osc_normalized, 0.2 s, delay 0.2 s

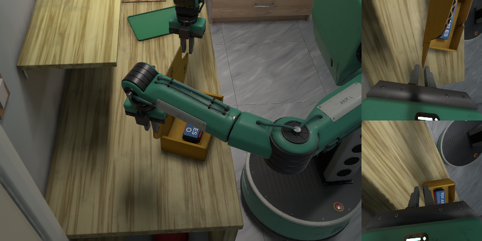R 577 -83 199, -2 0 -100, -93 37 2, 14. L 711 241 196, -7 -11 -99, -92 39 2, 14. Base. Camera 686 908 1048, -6 -63 -78, -100 8 0

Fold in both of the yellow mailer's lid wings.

[0.002, 0.021, -0.005, -0.010, 0.002, -0.036, 1.00, -0.014, -0.017, 0.002, 0.004, -0.007, 0.027, 0.99, 0.000, 0.000, 0.000]
